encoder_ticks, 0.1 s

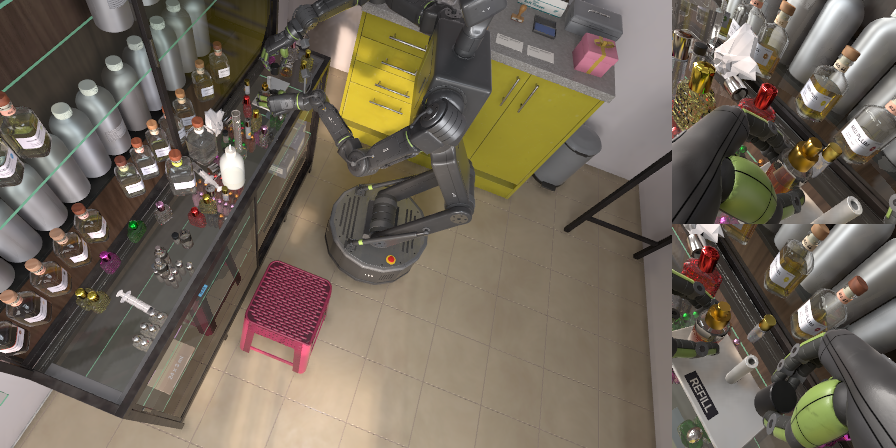R joints 83 39 -97 84 65 -46 35, 609 -161 89, 1 0 -100, 94 35 1, 25, tips 15 27 124, 24 67 125, 6 66 125, -10 41 57, -21 40 52. L joints 30 -1 -50 75 -38 -54 142, 618 -53 47, 70 -58 -42, -64 -77 1, 27, tips 15 -25 124, 23 -66 126, 6 -69 125, -10 -43 56, -22 -42 50. Torso joints 437. Base. Camera 314 1059 1142, -5 -50 -86, -97 -18 16
2998,2489,948,2999,2789,1526,2447,25,15,27,124,24,67,125,6,66,125,-10,41,57,-21,40,52,2387,2039,1480,2906,1611,1434,3658,27,15,-25,124,23,-66,126,6,-69,125,-10,-43,56,-22,-42,50,437,0,0,2048

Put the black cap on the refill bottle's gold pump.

3034,2455,945,2990,2811,1496,2460,10,16,46,118,23,57,122,6,56,121,-10,41,57,-21,41,51,2386,2039,1480,2903,1610,1436,3660,13,17,-54,114,21,-51,121,5,-53,119,-10,-42,56,-22,-42,50,438,0,0,2048
